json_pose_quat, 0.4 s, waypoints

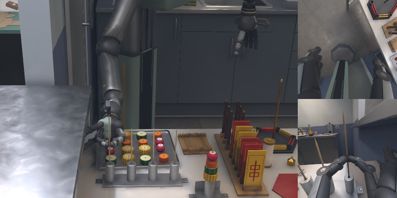R 384 -837 138, 62 -79 0, -79 -62 1, 0, tips 0 -9 145, 23 91 138, 0 8 146, -23 91 138. L 481 -61 280, 0 0 -100, 0 -100 0, 126, tips 0 76 145, 23 -74 147, 0 -74 147, -23 -74 147. Base. Camera 1195 -1807 855, -52 75 -41, 82 57 2
{"right": {"position": [0.384, -0.837, 0.138], "rotation": [0.312, 0.635, -0.308, 0.636], "gripper": 0.000, "thumb": [0.000, -0.009, 0.145], "index": [0.023, 0.091, 0.138], "middle": [0.000, 0.008, 0.146], "ring": [-0.023, 0.091, 0.138]}, "left": {"position": [0.481, -0.061, 0.280], "rotation": [0.000, -1.000, 0.000, 0.001], "gripper": 0.126, "thumb": [0.000, 0.076, 0.145], "index": [0.023, -0.074, 0.147], "middle": [0.000, -0.074, 0.147], "ring": [-0.023, -0.074, 0.147]}, "base": [0.000, 0.000, 0.000]}

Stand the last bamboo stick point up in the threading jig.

{"right": {"position": [0.384, -0.836, 0.098], "rotation": [0.308, 0.640, -0.309, 0.633], "gripper": 0.001, "thumb": [0.000, -0.005, 0.143], "middle": [0.000, 0.002, 0.144], "ring": [-0.023, 0.092, 0.137]}}
